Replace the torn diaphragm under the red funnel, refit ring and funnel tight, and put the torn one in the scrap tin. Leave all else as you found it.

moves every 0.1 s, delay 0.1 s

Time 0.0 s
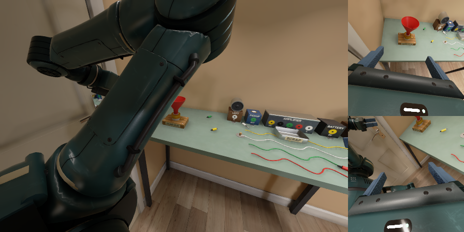C526 R577534289432546558573533560110e618566209 L461528358544552573584504446110e507488296 E543526

hold
Le502505506
Le506512515
Le507518522
Le506521524
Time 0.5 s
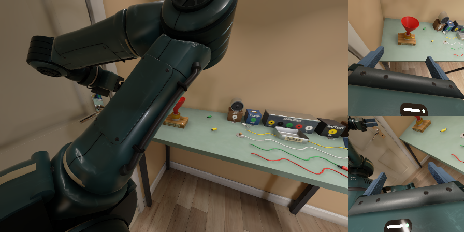C526 R577534289432546558573533560110e618566209 L461528358544552573584504446110e509493301 E543526

L500501500500500500469e505521523
L501502500500499503500
L503503500501498506500
L508505501503498512500e521515488
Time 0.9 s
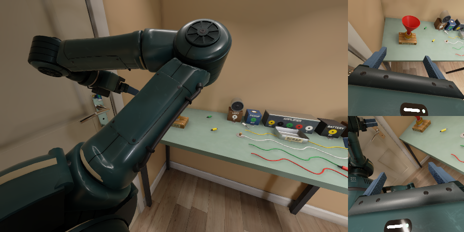C526 R577534289432546558573533560110e619566209 L461528358542553573584507447091e512499307 E543526

L513507503504499519500
L518508504504500523500
L520508504505501524500e534559495
L521508504506502524500e527581511
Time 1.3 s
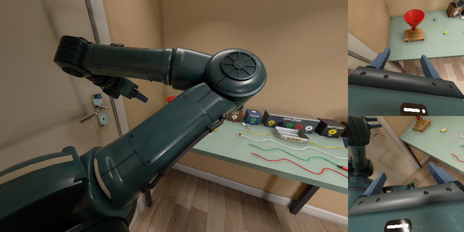C526 R577534289432546558573533560110e618566209 L468531359523558578578537449079e527516301 E543526

L526510505506505526500e517592514
Re500500500 L531510506507508528500e509591505
L535510506508510530500e500587497
L544512507508514533500e493583488
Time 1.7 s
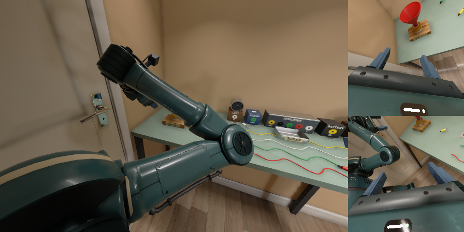C526 R577534289432546558573533560110e618566209 L479535361509557582555566449079e532545304 E543526

L552514508508518536500e484581486
L556514507509521536500e472576493
L557515507509522535500e467565496
L558515507510522534500e465552499
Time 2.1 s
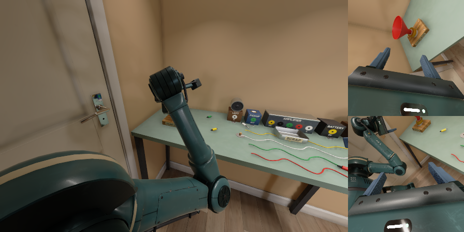C526 R577534289432546558573533560110e618566209 L501540363503548587501587452079e525580300 E543526

L559514506511521533500e469541497
L558514505512520532500e473532495
L558513504513520530500
L554512503513519527500
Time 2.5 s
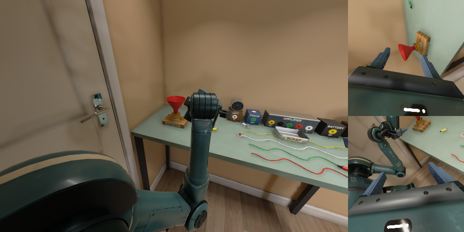C526 R577534289432546558573533560110e618566209 L526546365509536593447581474079e512598298 E543526

L549511503512517524500
L540508503511514520500
L532505502509511515500
L522503501507507510500
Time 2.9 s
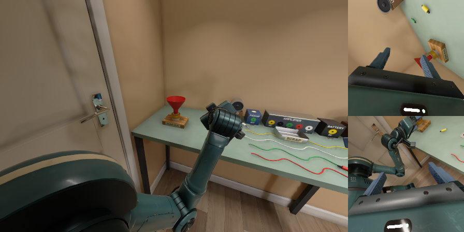C526 R577534289432546558573533560110e618566209 L545551366521526594420560501079e505604298 E543526

L514502501505504506500
L506501501502502503500
hold
hold
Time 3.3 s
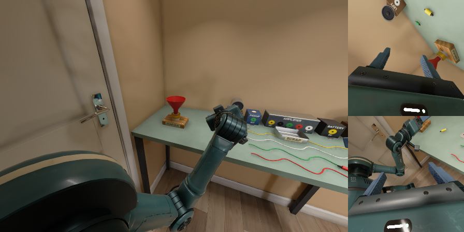C526 R577534289432546558573533560110e618566209 L551552366524522595416553509079e503605299 E543526

L499499500500500500500
hold
R500497500e500497500 L500497500e499497501
R500491500e500491500 L500491500e499491501
R500484500e500485500 L500485500e500485500
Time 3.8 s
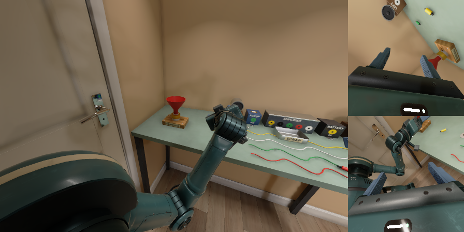C526 R577534289432546558573533560110e618566209 L550552366524522594416553509079e503605300 E543526

R500479500e500480501 L500480500e501480500
R500475500e500476502 L500475500e503476501
R500474500e501475502 L500473500e503475502
R500477500e500477500 L500476500e501477501
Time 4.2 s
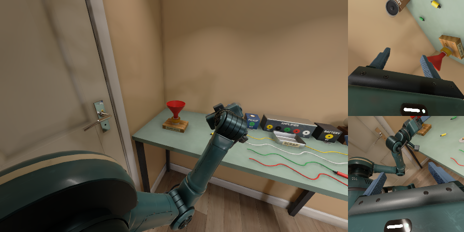C526 R577532289432546558573533560110e619565210 L550550366524522594416553509079e504604300 E543526

R500479500e500479499 L500479500e499479500
R500480500e500479499 L500480500e499479499
R500479500e500479500 L500479500e500479500
R500479500e500479500 L500478500e500479500
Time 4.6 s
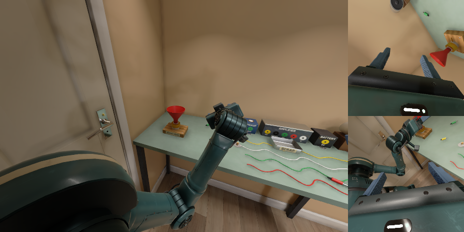C526 R577533289432546557573533560110e619566210 L550550366524522594416553509079e503605300 E543526

R500479500e500479500 L500478500e500479500
R500479500e500479500 L500479500e500479500
R500480500e500480500 L500480500e499480500
R500480500e500480500 L500480500e499480500
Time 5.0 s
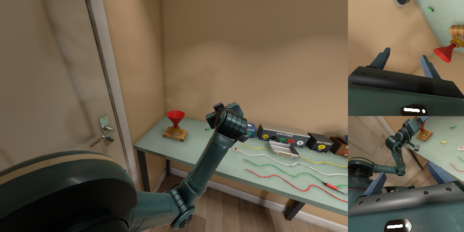C526 R577533289432546558573533560110e619565210 L550550366524522594416553509079e504604300 E543526

R500479500e500479500 L500479500e500479500
R500479500e500479500 L500479500e500479500
R500480500e500480499 L500480500e499480499
R500485500e500483498 L500485500e497482497
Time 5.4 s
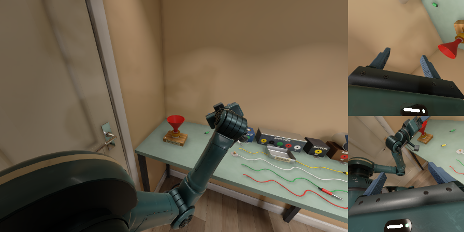C526 R577533289432546557573533560110e619566210 L550550366524522594416553509079e504605300 E543526

R500490500e500488497 L500490500e496488497
hold
hold
hold
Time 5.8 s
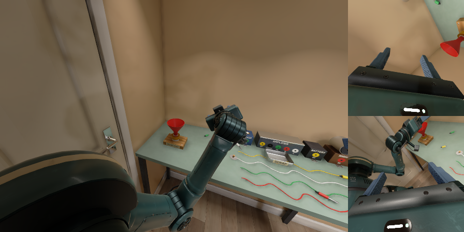C526 R577535289432546558573533560110e618566209 L550552366524522594416553509079e502605299 E543526

R500499500
hold
B501500501
B505498507
B511495518
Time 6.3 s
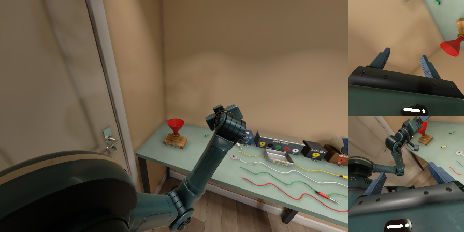C526 R577535289432546558573533560110e619566210 L550552366524522595416553509079e503605300 E543526

L501501501 B519492531
B526489542
B533487551
B539485559
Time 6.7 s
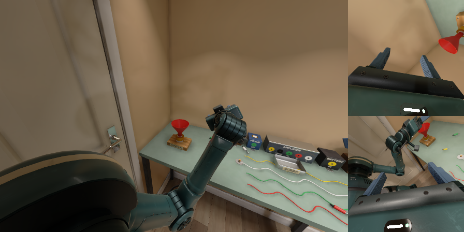C526 R577534289433546558573533560110e619566209 L550552366524522594416553509079e503605300 E543526

B544484567
B547483573
B549482577
B551482579
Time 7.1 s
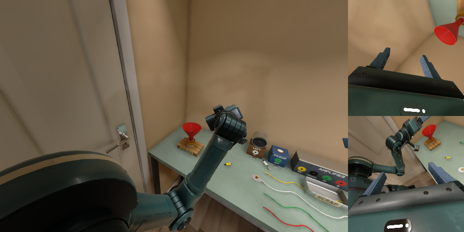C526 R577535289432546558573533560110e618566209 L550552366524522594416553509079e502605300 E543526

B551482580
B551482579
B549482576
B545483571
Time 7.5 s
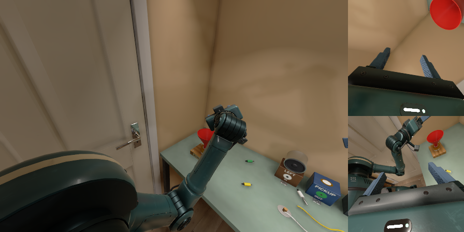C526 R577535289432546557573533560110e618566209 L550552366524522594416553509079e502605299 E543526

B541485564
B536486556
B530488547
B523490537
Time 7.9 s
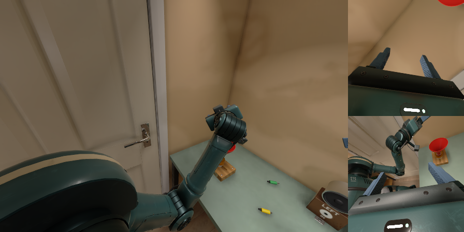C526 R577535289432546557573533560110e618566209 L550552366524522594416553509079e502605299 E543526

B516493527
B509496515
hold
hold
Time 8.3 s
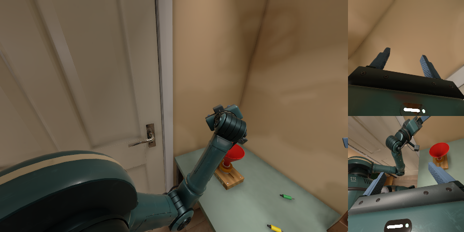C526 R577535289432546557573533560110e618566209 L550552366524522594416553509079e502605299 E543526

hold
hold
hold
E494502
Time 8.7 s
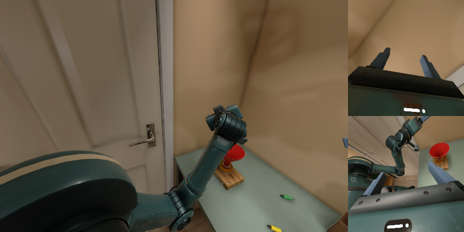C526 R577534289432546558573533560110e618566209 L550552366524522594416553509079e502605299 E543526

E474507
E443515
E408524
E380532
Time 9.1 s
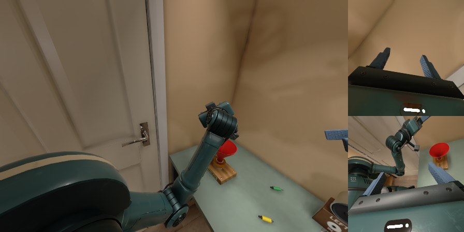C528 R571534296428546551568533566110e620566220 L538551370515522596415553501079e496605299 E538528

E362537
E359538
E368535
E392529
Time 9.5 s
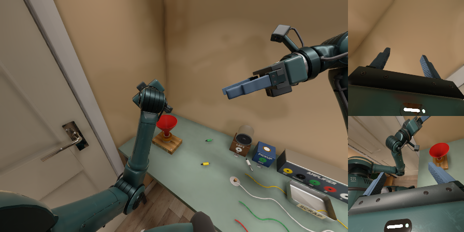C536 R526531323412546507524533591110e607563283 L459548370464522590427553457079e459601288 E507536

E425520
hold
hold
hold
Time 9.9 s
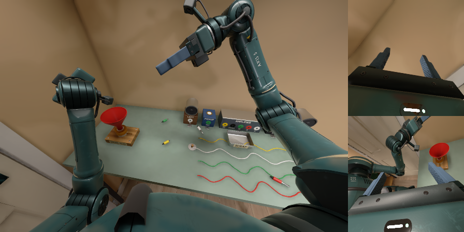C542 R488529327415546473488533594110e578560320 L409546345432522570448553433079e440599269 E485542

hold
hold
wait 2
R498504502501500500460 L502499505500502503500
R496509505501501499460 L504498511499504507500
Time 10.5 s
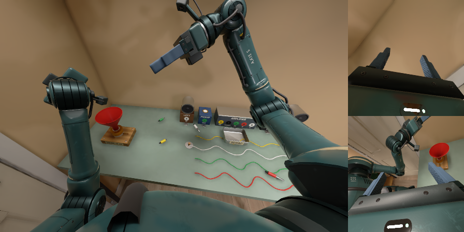C542 R486528327416546471486533593110e576560322 L406546343431522569449553432079e439599268 E484542

R493517509502503499460 L507496520499507514500
R490524512504504499460 L511494529499510520500
R488534516505505498464 L515494538498514527500
R485542519506505497500 L519493544497516534500
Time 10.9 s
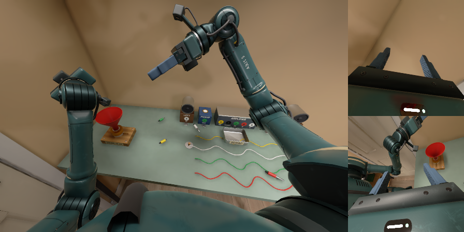C542 R484535330416548476490530595083e576563321 L409544351435510575434541437079e434599267 E484542

R484550521508506495500 L522494548497518540500
R484555521509507495500 L524495549497520543500
R486557519509508494500 L524498546498520545500
R488558516508507494500 L524500541499519546500
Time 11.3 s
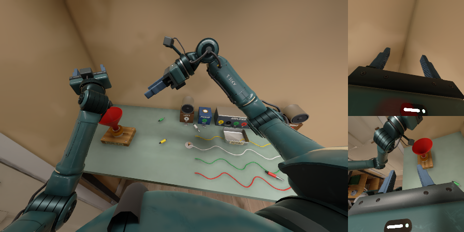C542 R476559340418556491501518598056e577572317 L420542374462481590410486459079e413593266 E484542

R490555513508506494500 L522501535499518547500
R492551511508506494500 L521502529500517547500e461460505
R494541508507505494500 L518504523500517547500e465457506
R496533505505504495500 L515507518499518547500e475462506
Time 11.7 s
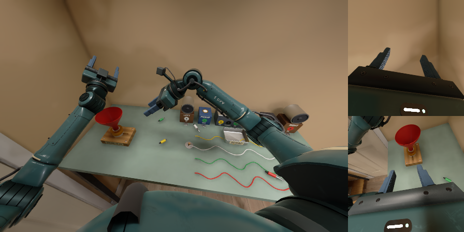C542 R473579344422563503510507599056e577577314 L428542387499469595427435478079e402582268 E484542

R498523503504503496500 L514510512498518547500
R499514502 L513513506497519546500
R500506501501501499500 L510516500496520545500e491467508
L507520495494520545500
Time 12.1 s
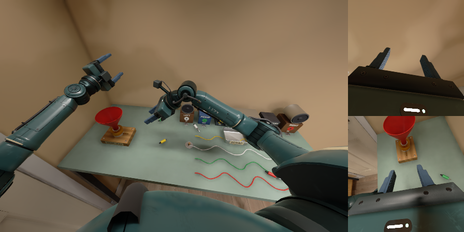C542 R471590346427567510514500599056e576580312 L434548393544489589490401493079e393564272 E484542

R500500500 L504523488491520544500
L500527482487520543500
L495529476483520541500
L492531470479519540500e504458508
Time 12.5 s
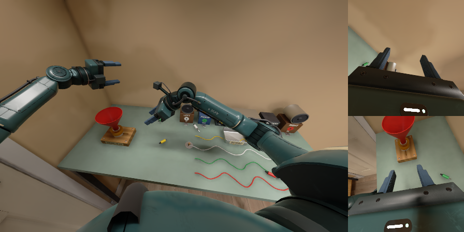C542 R471591346427567511515500599056e576580312 L435558387560537571551414501079e392548275 E484542

L489531462475516539500e507459510
L487529456472514537500e511464509
L487527454472511534500e513471509
L487524456473508531500
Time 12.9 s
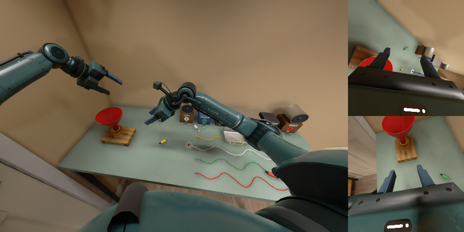C542 R471591346427567511515500599056e576580312 L430570374541581541587451509079e394536278 E484542

L490518461476505525500
L493513467481503520500
L496509477486502513500
L498506485491501508500
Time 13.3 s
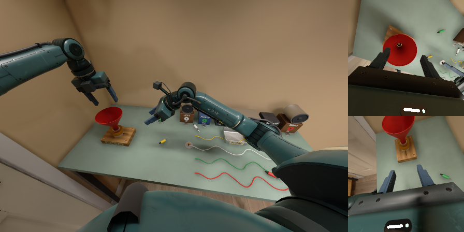C542 R471591346427567511515500599056e576580312 L424577357508599508599491511079e399529281 E484542

L499503493496500504500
hold
L501500500
hold
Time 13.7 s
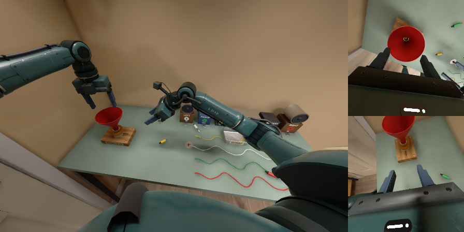C542 R471591346427567511515500599056e576580312 L423579353500600500599500511079e400528282 E484542

hold
hold
L501501500
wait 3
Re495508497
